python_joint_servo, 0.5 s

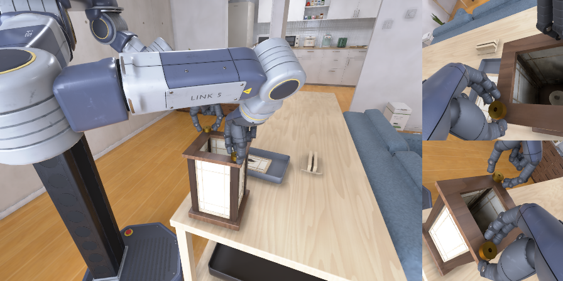R joints 64 76 -86 76 113 -86 -85, 459 -289 250, 0 1 -100, -10 100 1, 31, tips 15 24 124, 24 70 125, 7 70 125, -10 40 66, -22 39 59. L joints -18 50 -60 91 6 -111 80, 404 -123 250, 0 -1 -100, -100 -10 0, 31, tips 15 -24 124, 24 -70 125, 7 -70 125, -10 -40 66, -22 -39 60. Torso joints 707. Base. Camera 362 -698 512, 8 88 -47, 99 -11 -3
right.servo_j([1.110, 1.326, -1.509, 1.319, 1.967, -1.504, -1.489])
right.gripper.move(0.031)
right.move_thumb(0.015, 0.024, 0.124)
right.move_index(0.024, 0.070, 0.125)
right.move_middle(0.007, 0.070, 0.125)
right.move_ring(-0.010, 0.040, 0.066)
right.move_little(-0.022, 0.039, 0.059)
left.servo_j([-0.321, 0.874, -1.055, 1.593, 0.111, -1.931, 1.390])
left.gripper.move(0.031)
left.move_thumb(0.015, -0.024, 0.124)
left.move_index(0.024, -0.070, 0.125)
left.move_middle(0.007, -0.070, 0.125)
left.move_ring(-0.010, -0.040, 0.066)
left.move_little(-0.022, -0.039, 0.060)
torso.move(0.707)
base.move(0.000, 0.000, 0.000)

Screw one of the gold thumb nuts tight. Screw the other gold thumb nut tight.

right.servo_j([1.112, 1.328, -1.510, 1.321, 1.963, -1.500, -1.483])
right.gripper.move(0.021)
right.move_thumb(0.015, 0.029, 0.124)
right.move_index(0.024, 0.065, 0.125)
right.move_middle(0.007, 0.065, 0.125)
right.move_ring(-0.010, 0.041, 0.066)
right.move_little(-0.021, 0.040, 0.059)
left.servo_j([-0.321, 0.876, -1.055, 1.589, 0.115, -1.928, 1.382])
left.gripper.move(0.022)
left.move_thumb(0.015, -0.028, 0.124)
left.move_index(0.024, -0.065, 0.125)
left.move_middle(0.007, -0.065, 0.125)
left.move_little(-0.021, -0.039, 0.060)
